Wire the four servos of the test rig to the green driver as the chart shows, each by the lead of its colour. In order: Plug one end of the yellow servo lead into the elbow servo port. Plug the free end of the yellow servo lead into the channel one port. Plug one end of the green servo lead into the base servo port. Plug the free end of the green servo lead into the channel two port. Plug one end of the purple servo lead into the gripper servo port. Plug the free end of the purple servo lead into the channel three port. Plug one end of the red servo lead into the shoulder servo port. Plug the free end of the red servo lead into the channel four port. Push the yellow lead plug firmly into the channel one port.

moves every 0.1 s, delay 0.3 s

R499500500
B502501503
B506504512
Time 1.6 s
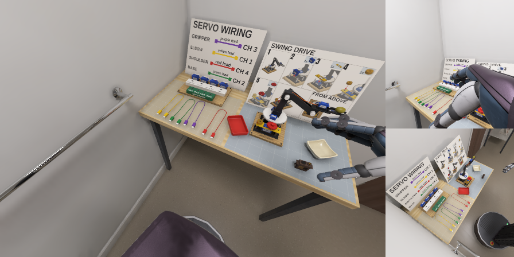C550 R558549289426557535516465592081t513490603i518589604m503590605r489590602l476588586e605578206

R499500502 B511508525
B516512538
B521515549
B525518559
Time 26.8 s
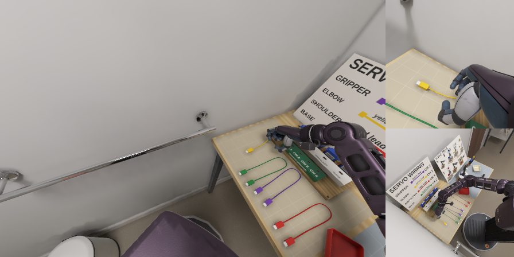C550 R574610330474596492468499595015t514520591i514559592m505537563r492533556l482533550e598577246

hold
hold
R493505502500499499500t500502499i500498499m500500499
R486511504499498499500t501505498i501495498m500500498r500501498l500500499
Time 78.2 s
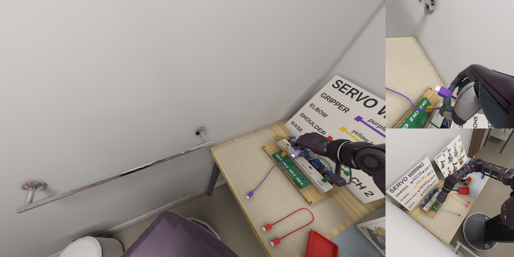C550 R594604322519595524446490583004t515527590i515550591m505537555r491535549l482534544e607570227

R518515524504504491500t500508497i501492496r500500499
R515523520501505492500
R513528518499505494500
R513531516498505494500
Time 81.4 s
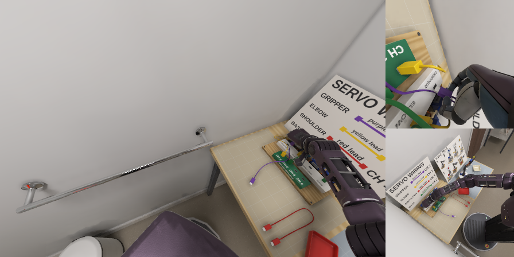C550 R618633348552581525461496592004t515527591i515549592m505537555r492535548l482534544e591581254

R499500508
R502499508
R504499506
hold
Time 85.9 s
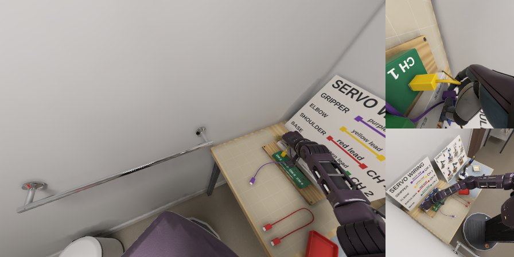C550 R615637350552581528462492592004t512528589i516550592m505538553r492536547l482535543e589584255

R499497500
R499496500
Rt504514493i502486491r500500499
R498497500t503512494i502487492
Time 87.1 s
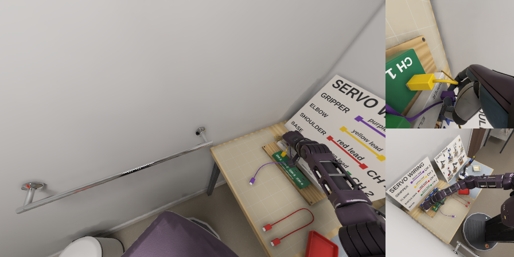C550 R615637350552581528462493592004t514527591i516549593m505538553r492536547l482535543e589584254

Ri500505499m500500506
Ri499504500m500501506r500500502l500500503
Ri500501500m499500506
hold
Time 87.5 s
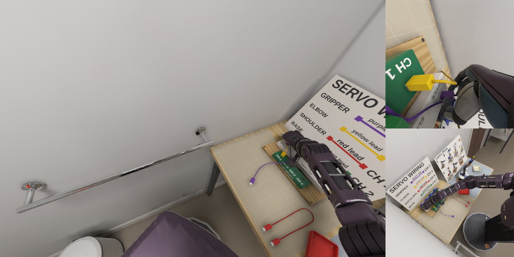C550 R614636350552581528462493592006t514526591i515552592m505537559r492534552l482533548e589584254

R498496499r500500502
R496490498m500501502
R492482497499500501500t499495500i499504500
R488473496498499502500m500500499
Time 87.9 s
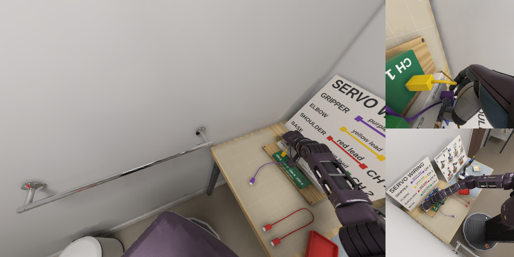C550 R615636350552581528462493592008t515525591i515555592m505536564r492534554l482533550e589584254

R484467493497497503500
R479467490495494506500
R475471485492492509500m500500498
R473479481490492512500
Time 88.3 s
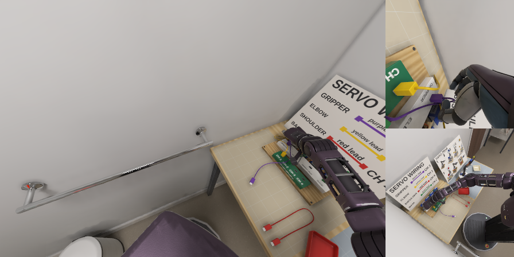C550 R611628348550582527461494592014t514521591i514558592m505537565r492534555l482533550e592582251

R472488476490492514500
R472496473489492516500
R472501472489492516500
R473504472489493516500
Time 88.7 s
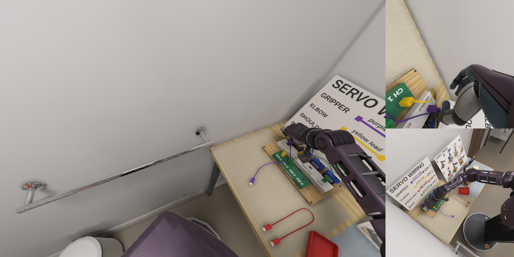C550 R601618341536591522453498588015t514520591i514558592m505537563r492534555l482533550e598577247

R473508473488493516500e503501491
R475512474488493515500
R477517476488494515500
R479522478488494516500
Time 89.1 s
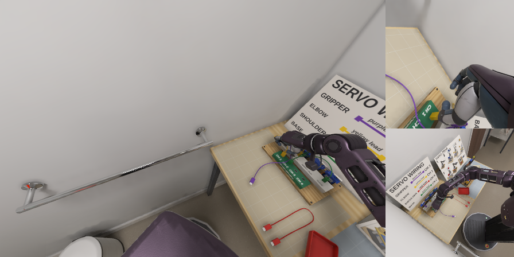C550 R590619329514599510444499583015t514520591i514558592m505537563r492534555l482533550e601576241

R480523479488494515500
R481523480488495514500
R483520483490496512500
R487515487492497509500
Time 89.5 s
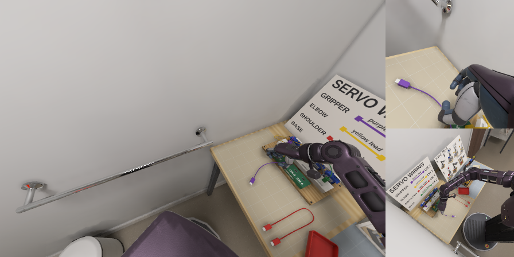C550 R580626319492599493437500577015t514520591i514558592m505537563r492534555l482533550e600579240

R491510491495498506500
hold
R498501499499499501500
hold
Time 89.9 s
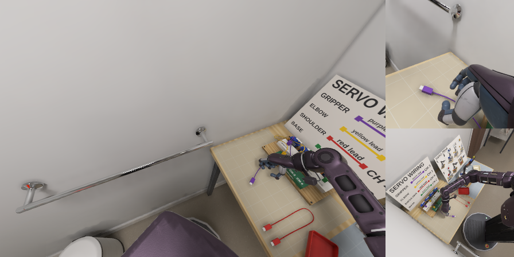C550 R574634312478595479433500574015t514520591i514558592m505537563r492534555l482533550e597584240

hold
R493506499500498499500t500501500i500499500
R486512498500495499500t501504499i501497499m500500499r500500499
R479518497500492500500t500501500i500499500m501500500r500499500
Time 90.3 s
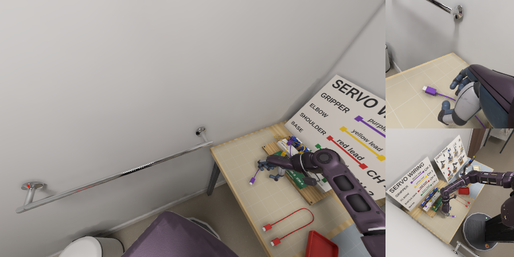C550 R574634311476595478432500573015t514520591i514558592m505537563r492534555l482533550e597585240

R478520497500491500500t500503499i500497499m500500499r500500499
R483520498500493499500t500501500i500499500m500500501r500500501
R490518499500496499500t500501499i500498499m499500500r499500500
R495514499500498500500t500499500i500500501m500500501r500500501
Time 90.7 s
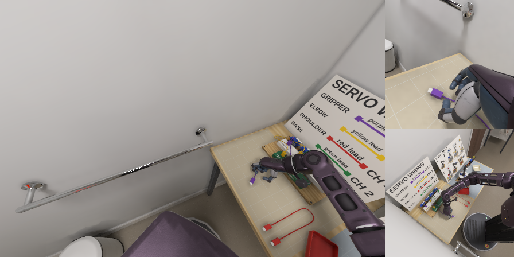C550 R568640310478595476426500567012t514522591i514557591m505537562r492534555l482533550e595587242

R498510499t500502500i500497500m500500499r500500499
R499505500t500499501i500500501m501500500r501500500
Rt500500501r500500501
Rt500499500m500500501r500500501
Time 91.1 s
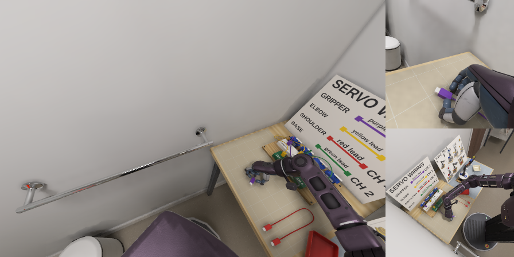C550 R564647309480595475422501563010t514523590i514556591m505536562r492534555l482533550e591591244

Rt500504500i500495500
R499501500
Ri501495500
Rt500502500i500495500
R499498500t500500499i500498499r500500499
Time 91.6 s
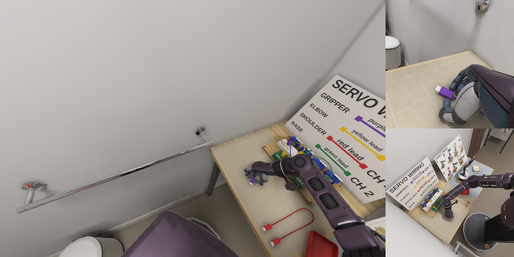C550 R564648309480595475422500563009t514524590i515554592m505536562r492534556l482533550e591591244

R499495500t501503498i501496497m500500498r500500498l500500499
R499485500t501505497i501495496m500500497r500500497l500500498
R499472500t500503499i500498499l501500498e512485497
R499472500i500497500m500500497r500500498l501500498e513482498
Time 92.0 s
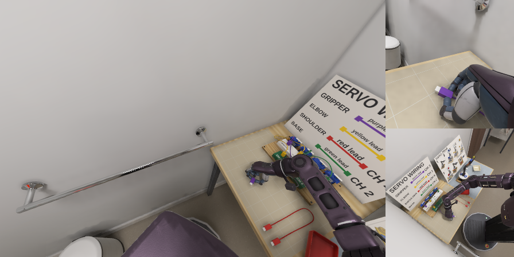C550 R564648309480595475422501563004t514526591i515550592m505536562r492534556l482533550e591591244

R498485500m500500497r500500498l501500498
Rr500500498l500500498
Rt501504499i501496498m500500498r500500498
Rm500501498l500501499
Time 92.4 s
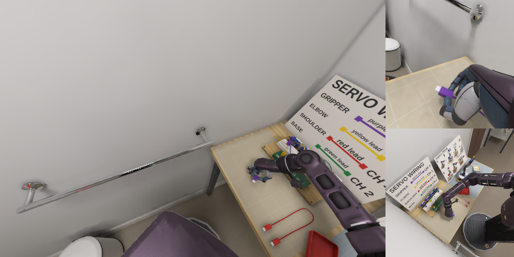C550 R565639309481595475422501563004t514526590i515550591m505536559r492534553l483533548e594586243

Rr500501499l500501499
hold
R501498500502501499500
R503496501504502497500
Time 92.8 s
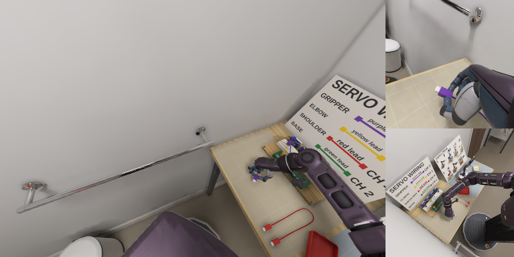C550 R564638309480595475422501563004t515527590i515549592m505537556r492534551l482533546e595586243

R506493501506504494500
R509491502509505492500
R512489501510506490500
R513488501511508489500
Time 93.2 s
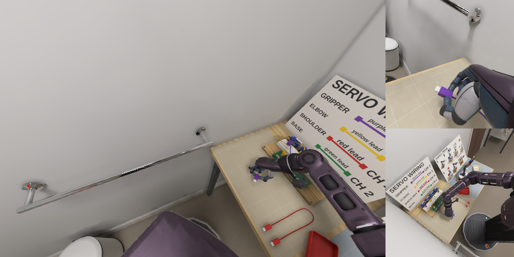C550 R565638310482596478423500564004t515527590i515549592m505537555r492534550l482534545e596586241

R513487502512508488500
R513487502512507488500
R514488502511507487500
R516489503511508487500
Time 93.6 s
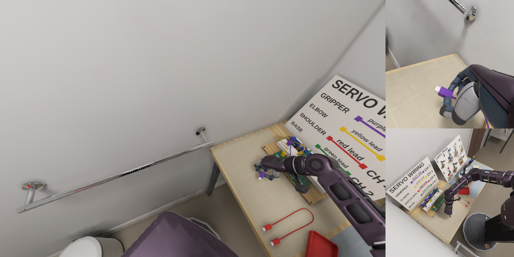C550 R571634311493599492429501571004t515527590i515549592m505537555r492534550l482534545e600583234

R519489503511508487500
R523491504511507487500
R527492504511507488500
R529493504512508488500
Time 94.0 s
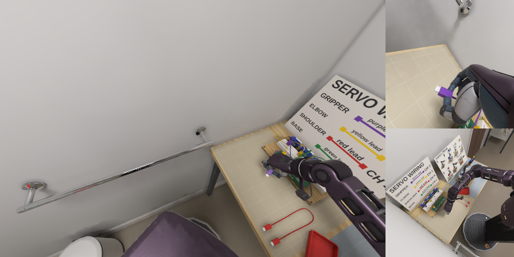C550 R578629312511599509438500578004t515527590i515549592m505537555r492534550l482534545e603581228

R530494503512508488500
R530494504512509488500r499501499
R530496504512509487500t501505499i501495498l500500499
R530500504512509487500t501505498i501494497m500500499r500501498l500501499
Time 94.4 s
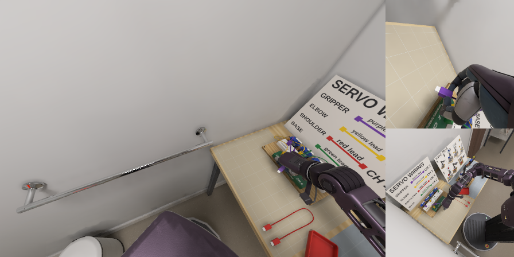C550 R590625315530593522446497584004t515527590i515549592m505537555r492534550l482534545e604581222

R528506503512509488500t501506498i501493497m500500498r500501498l500501498
R524511503512508489500t500507497i501492496
R520513502511507490500t500508497
R515512501509506492500i501492495
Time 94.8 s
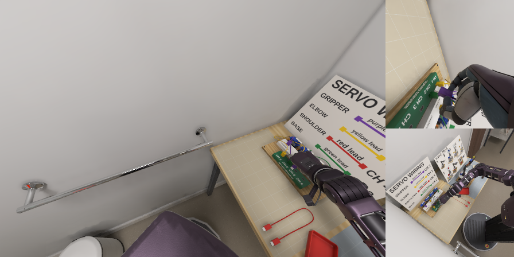C550 R603623317549581533456490589004t515527590i516549592m505537555r491535549l482534544e602584217

R509513501506505494500t501508497m500501499
R503514501r500500499
R500512500t501506497i501493496
Rt501504499i501495498
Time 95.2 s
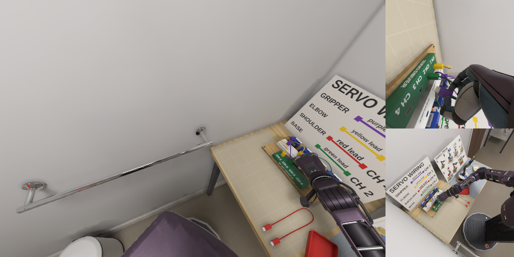C550 R613627318562568539464481591004t514527590i515549592m505537553r492536547l482535543e596593214

R499502500t501503499i501496498m500499501r500500501l500500501
R499500500m500499502
Rr500500502l500499501
hold
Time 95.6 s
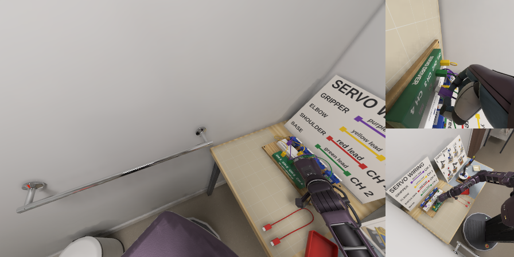C550 R614632318565566539465480592004t515527590i515549592m505538553r492536547l482535543e593597214

R497502499499499499500
R495505498498499499500
R496505499
hold
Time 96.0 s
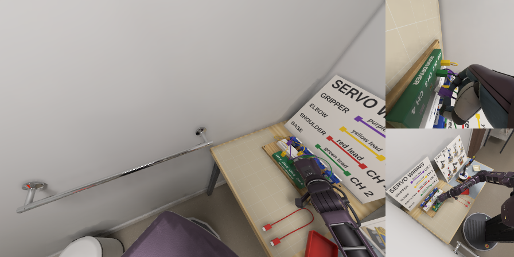C550 R614632318565566539465480592004t515526591i515549592m505537554r492536549l482534544e593597214

R499501503
R500501504
R501501503
R501501501
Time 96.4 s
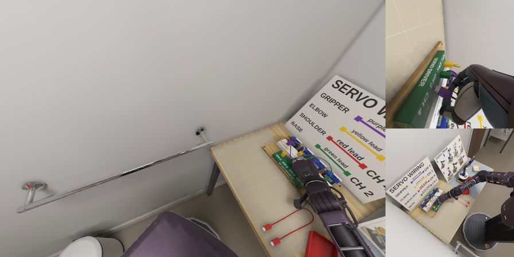C550 R613634318565566538464482592004t515526591i515549592m505537554r492536549l481534544e593598214

R500501500
R499501500
R498502499
R497503499
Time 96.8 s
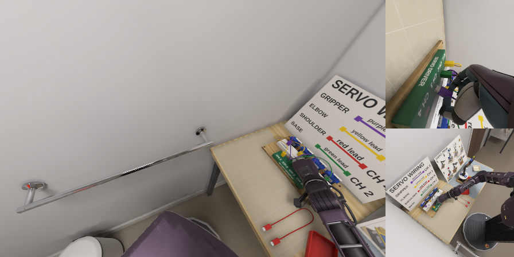C550 R614634318565566538464482592004t515526591i515549592m505537554r492536549l481534544e593598215

R496502499499500500500t500504499m500500501l501500501
R495502499498499501500t501505498i501495497l501500500
R495502499497499502500t501506498i501494497m500500499r500500499
R495502498497499504500l500501499
